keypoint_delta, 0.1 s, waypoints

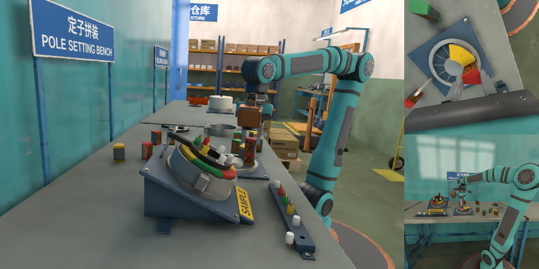R 175 216 860, 0 100 0, 95 0 -31, 37. Base. Camera 321, 1 23 97, 100 -6 0

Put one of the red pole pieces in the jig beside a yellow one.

R500528501510500497489500505 B499500500
